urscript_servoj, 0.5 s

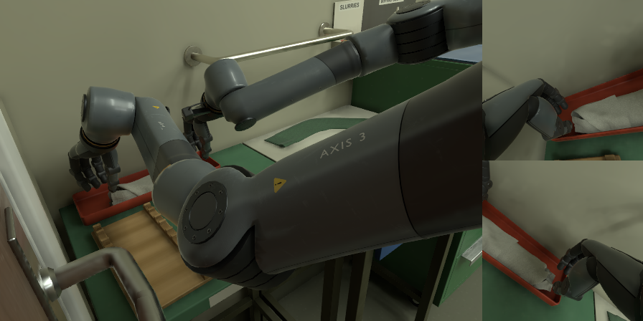R joints 76 9 -85 51 40 -60 83, 731 71 69, 8 -3 -100, 99 -13 8, 24, tips 17 26 124, 25 67 125, 6 67 125, -14 67 121. L joints 44 31 -28 63 24 -58 35, 767 294 68, 7 -1 -100, -98 -17 -7, 23, tips 17 -27 123, 25 -67 125, 6 -67 124, -14 -68 121. Torso joints 626. Camera 125 480 425, 66 -58 -48, -69 -72 -7
servoj([1.3315, 0.1550, -1.4879, 0.8832, 0.7031, -1.0555, 1.4492]) # right
rq_move(190) # right
set_thumb([0.017, 0.026, 0.124]) # right
set_index([0.025, 0.067, 0.125]) # right
set_middle([0.006, 0.067, 0.125]) # right
set_ring([-0.014, 0.067, 0.121]) # right
servoj([0.7624, 0.5419, -0.4803, 1.0974, 0.4209, -1.0054, 0.6082]) # left
rq_move(193) # left
set_thumb([0.017, -0.027, 0.123]) # left
set_index([0.025, -0.067, 0.125]) # left
set_middle([0.006, -0.067, 0.124]) # left
set_ring([-0.014, -0.068, 0.121]) # left
set_torso([0.626])

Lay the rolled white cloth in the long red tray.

servoj([1.2605, 0.4770, -1.4385, 1.5418, 0.4867, -1.2587, 1.5478]) # right
rq_move(111) # right
set_thumb([0.017, 0.010, 0.124]) # right
set_index([0.027, 0.083, 0.125]) # right
set_middle([0.006, 0.084, 0.125]) # right
set_ring([-0.016, 0.083, 0.121]) # right
servoj([0.4612, 0.6174, -0.4061, 1.7100, 0.1738, -1.3075, 0.9559]) # left
rq_move(110) # left
set_thumb([0.017, -0.010, 0.123]) # left
set_index([0.027, -0.083, 0.125]) # left
set_middle([0.006, -0.083, 0.125]) # left
set_ring([-0.016, -0.083, 0.121]) # left
set_torso([0.624])
